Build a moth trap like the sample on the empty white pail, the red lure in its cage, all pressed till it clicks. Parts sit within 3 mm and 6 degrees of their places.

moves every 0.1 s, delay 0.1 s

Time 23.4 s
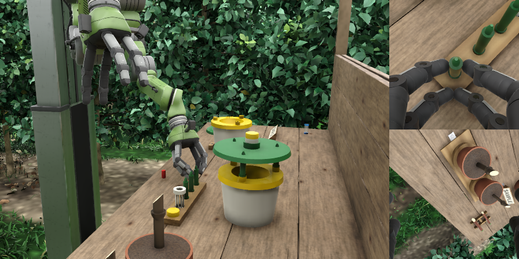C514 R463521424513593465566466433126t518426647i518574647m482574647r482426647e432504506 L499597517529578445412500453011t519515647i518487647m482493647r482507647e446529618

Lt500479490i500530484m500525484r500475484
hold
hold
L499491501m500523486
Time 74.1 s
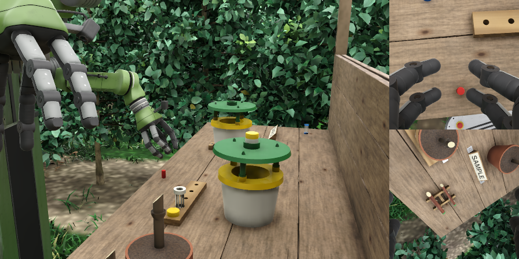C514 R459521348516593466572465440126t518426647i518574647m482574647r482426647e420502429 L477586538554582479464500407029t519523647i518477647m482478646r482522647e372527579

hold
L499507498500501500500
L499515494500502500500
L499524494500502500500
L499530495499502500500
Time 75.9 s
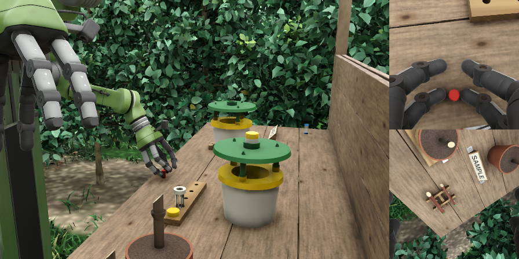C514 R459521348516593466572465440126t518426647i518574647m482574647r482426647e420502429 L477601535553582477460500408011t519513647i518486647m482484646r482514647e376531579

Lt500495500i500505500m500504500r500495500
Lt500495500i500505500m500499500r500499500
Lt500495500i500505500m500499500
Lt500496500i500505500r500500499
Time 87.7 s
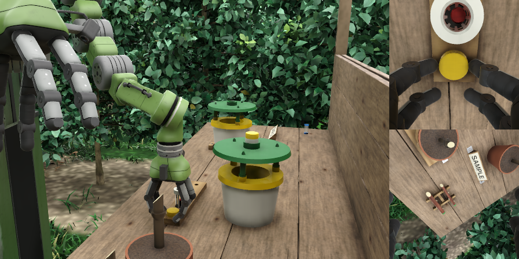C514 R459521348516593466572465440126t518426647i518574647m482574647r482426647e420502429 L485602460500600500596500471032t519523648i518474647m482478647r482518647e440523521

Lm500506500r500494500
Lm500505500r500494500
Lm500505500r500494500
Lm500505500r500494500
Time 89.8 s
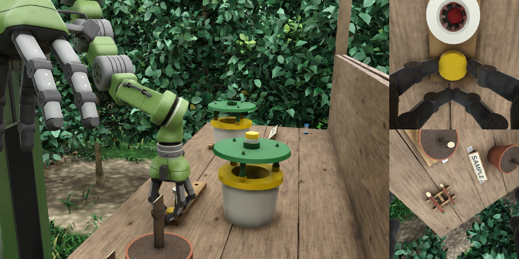C514 R459521348516593466572465440126t518426647i518574647m482574647r482426647e420502429 L485602460500600500596501471025t519519646i518477646m482493646r482504647e440523521

L499472501
L499466502
L501469506
L503476512
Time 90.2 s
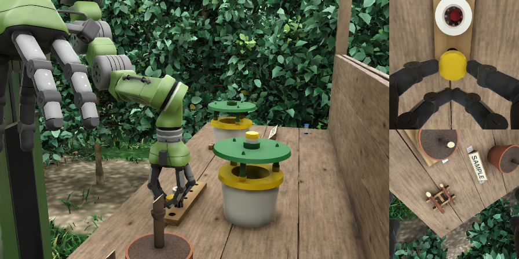C514 R459521348516593466572465440126t518426647i518574647m482574647r482426647e420502429 L485589461500600500596500471025t519519646i518477646m482493646r482504647e439523523

L505488519
L506497524
L506501522500500500500
L505501518
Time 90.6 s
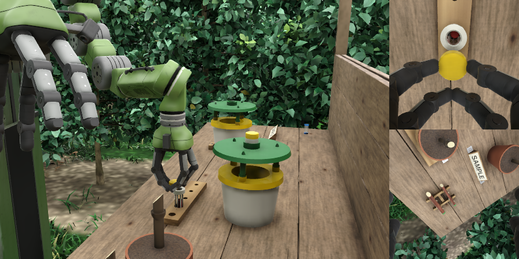C514 R459521348516593466572465440126t518426647i518574647m482574647r482426647e420502429 L487585467500600500596500471025t519519646i518477646m482493646r482504647e439524528

L502500510
hold
L499500501
hold
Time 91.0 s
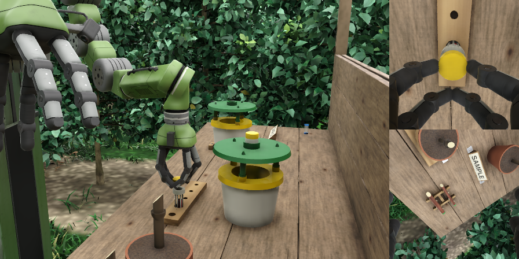C514 R459521348516593466572465440126t518426647i518574647m482574647r482426647e420502429 L489586472500600500596500471025t519519646i518477646m482493646r482504647e438526531

hold
hold
L499503502
L499506502
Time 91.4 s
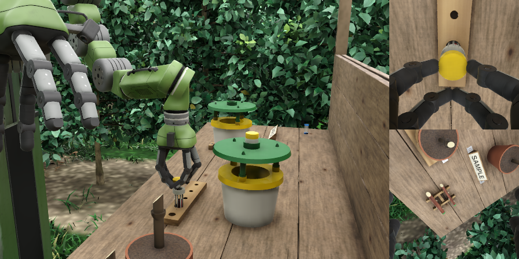C514 R459521348516593466572465440126t518426647i518574647m482574647r482426647e420502429 L489586472500600500596500471025t519519646i518477646m482493646r482504647e438526531

L499508501
L499507501
L499504501
hold
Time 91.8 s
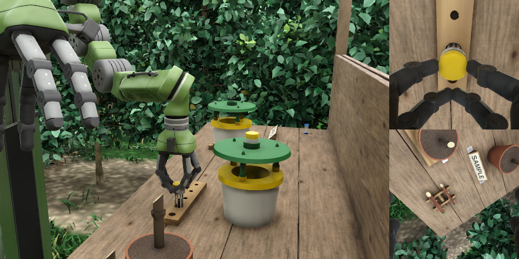C514 R459521348516593466572465440126t518426647i518574647m482574647r482426647e420502429 L489589472500600500596500471025t519519646i518477646m482493646r482504647e438526531

hold
hold
Lt500481492i500528488m500528483r500470481
L499500501t500469483i500543475m500542467r500457464
L499503500t500465479i500548468m500546460r500453457
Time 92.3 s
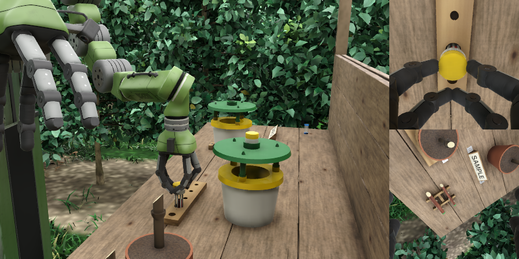C514 R459521348516593466572465440126t518426647i518574647m482574647r482426647e420502429 L489589472500600500596500471025t519519646i518478646m482493646r482503646e438527531

L499507500t500465479r500453457
L498510500i500548469m500546460
L497513501r500454457
L497517501
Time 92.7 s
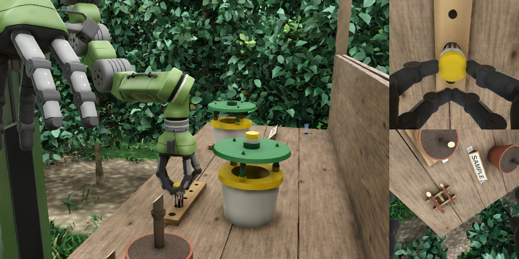C514 R459521348517593466572465440126t518426647i518574647m482574647r482426647e420502429 L489590472501600500596500471023t519517645i518478645m482493646r482502646e438526530

L497519501
L497519502
hold
hold
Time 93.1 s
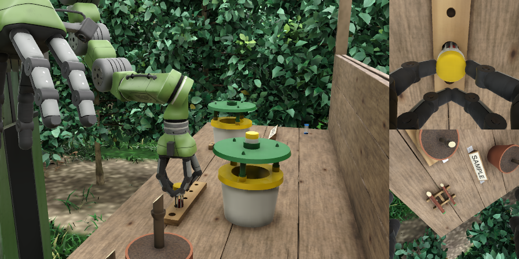C514 R459521348517593466572465440126t518426647i518574647m482574647r482426647e420502429 L489591471502600501596499471023t519516644i518476644m482493646r482502646e439526529

hold
L496513503t499470483i500547474m500545463r500456461
L497508503t499475487i500542480m500540470r500461468
L499504502t499477490i500538484m500536475r500464473
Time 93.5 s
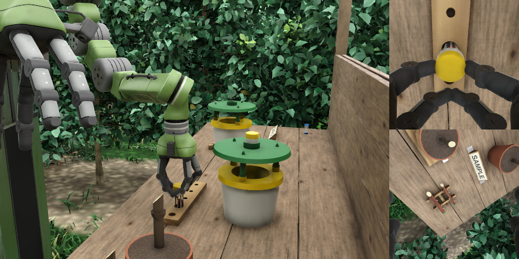C514 R459521348517593466572465440126t518426647i518574647m482574647r482426647e420502429 L489591471501600501596499471023t519516644i518476644m482493646r482502646e439526529

L500499501t500481492i500533487m500532479r500468478
L499493501t500486495i500526491m500526485r500474484
L499486501t500485494i500526491
L499482501
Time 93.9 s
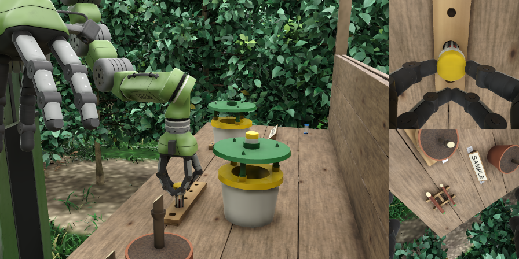C514 R459521348516593466572465440126t518426647i518574647m482574647r482426647e420502429 L490590471500600501596500471024t518517645i518477645m482493646r482502646e439526529

L499483502
L498489502
hold
hold
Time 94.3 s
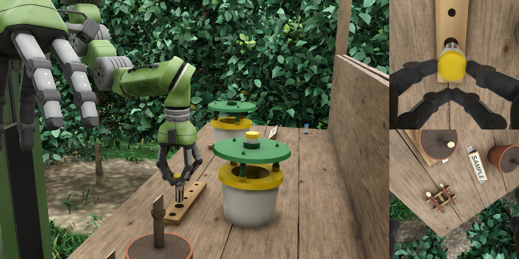C514 R459521348516593466572465440126t518426647i518574647m482574647r482426647e420502429 L489583471500600500596500471025t518518645i518477645m482493646r482503646e439525530

hold
L500492501
L500483502499499499500
L501471503498498498500
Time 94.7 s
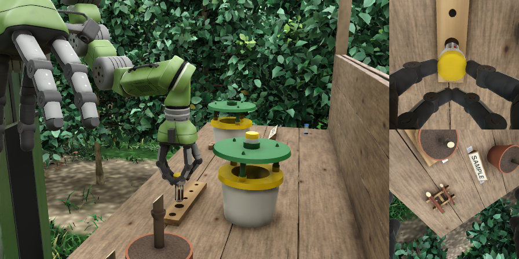C514 R459521348516593466572465440126t518426647i518574647m482574647r482426647e420502429 L489582471500600500596500471025t518518645i518477645m482493646r482503646e439524530

L501460503497498498500
Re501499499 L503449504495496496500e500494502
L507441506493494493500e499494505
L511438510489491491500e498494510
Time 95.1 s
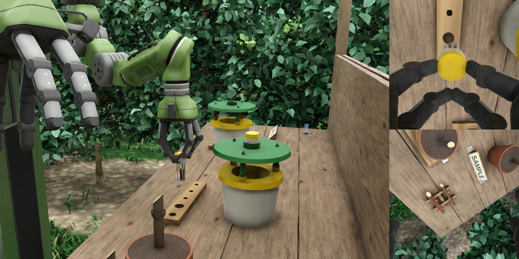C514 R459521348516593466572465440126t518426647i518574647m482574647r482426647e419501429 L491563472506600493597493477025t518518645i518477645m482493646r482503646e438522532

L515440515486487489500
L521448521484481489500
L526456525484477490500
L531470530486473494500
